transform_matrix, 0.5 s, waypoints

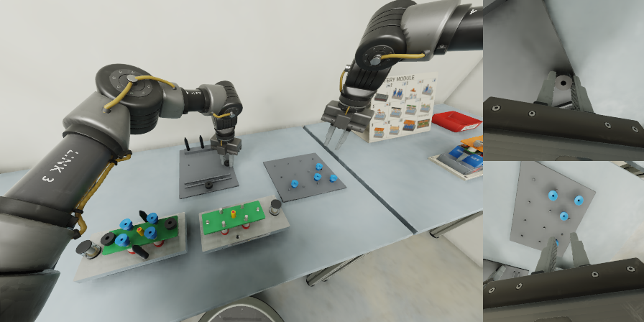R 550 -280 1044, 0 0 -100, -63 -78 0, 24. L 623 70 885, 0 0 -100, -35 -94 0, 26. Base. Head 1 43. Camera 133 2 1352, 73 1 -68, 2 -100 0
right matrix: 0.779 -0.627 0.002 0.550 -0.627 -0.779 -0.001 -0.280 0.002 0.000 -1.000 1.044; gripper: 0.024
left matrix: 0.937 -0.349 -0.001 0.623 -0.349 -0.937 0.002 0.070 -0.002 -0.001 -1.000 0.885; gripper: 0.026
base: 0.000 0.000 0.000
head: 0.020 0.751

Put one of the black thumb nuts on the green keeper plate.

right matrix: 0.779 -0.627 0.002 0.550 -0.627 -0.779 -0.001 -0.280 0.002 0.000 -1.000 1.043
left matrix: 0.951 -0.309 0.000 0.612 -0.309 -0.951 0.002 0.065 -0.001 -0.002 -1.000 0.923; gripper: 0.000
head: 0.017 0.750
